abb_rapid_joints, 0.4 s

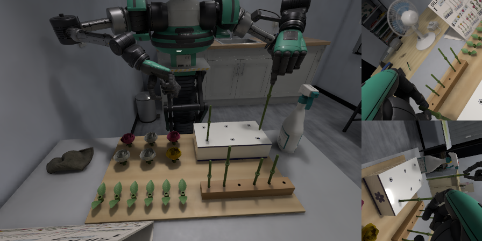R joints 81 66 -87 121 95 -39 -65, 448 -104 1022, 53 11 -84, -20 98 1, 15, tips 17 26 106, 18 67 107, 7 44 74, -10 40 66, -22 39 60. L joints 41 54 -23 115 64 -80 10, 497 224 1092, 5 -2 -100, -89 46 -5, 0, tips 15 -37 124, 17 -54 125, 7 -46 63, -10 -43 56, -22 -42 51. Torso joints 330. Base. Camera 961 -97 1272, -84 6 -54, 9 100 -3
T_ROB_R: MoveAbsJ [80.8,66.1,-87.2,120.6,95.2,-38.7,-64.7], vmax, fine, tool0;
T_ROB_R: g_MoveTo 14.7;
T_ROB_R: Set_thumb [17.3,26.0,106.2];
T_ROB_R: Set_index [17.6,67.4,107.5];
T_ROB_R: Set_middle [6.5,44.0,73.7];
T_ROB_R: Set_ring [-9.6,40.5,65.7];
T_ROB_R: Set_little [-21.5,38.7,60.0];
T_ROB_L: MoveAbsJ [41.2,53.6,-22.5,114.7,63.6,-80.4,9.7], vmax, fine, tool0;
T_ROB_L: g_MoveTo 0.0;
T_ROB_L: Set_thumb [15.3,-37.3,124.0];
T_ROB_L: Set_index [16.8,-54.3,125.5];
T_ROB_L: Set_middle [6.5,-45.5,62.6];
T_ROB_L: Set_ring [-10.4,-42.6,56.2];
T_ROB_L: Set_little [-21.7,-41.7,51.0];
Set_torso [330.0];
Set_base [0.0,0.0,0.0];

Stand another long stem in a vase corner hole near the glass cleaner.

T_ROB_R: MoveAbsJ [80.8,66.1,-87.2,120.7,95.3,-38.7,-64.7], vmax, fine, tool0;
T_ROB_R: g_MoveTo 15.1;
T_ROB_R: Set_thumb [17.3,25.5,106.4];
T_ROB_R: Set_index [17.8,67.5,107.2];
T_ROB_R: Set_middle [6.5,44.0,73.8];
T_ROB_R: Set_ring [-9.7,40.5,64.9];
T_ROB_R: Set_little [-21.4,38.7,60.1];
T_ROB_L: MoveAbsJ [36.5,54.4,-22.6,114.7,61.9,-76.1,8.7], vmax, fine, tool0;
T_ROB_L: Set_thumb [16.8,-47.4,120.9];
T_ROB_L: Set_index [18.1,-43.8,121.7];
T_ROB_L: Set_middle [6.5,-44.7,63.3];
T_ROB_L: Set_ring [-10.6,-42.9,55.9];
T_ROB_L: Set_little [-21.0,-40.9,51.7];
Set_base [0.0,0.1,0.0];
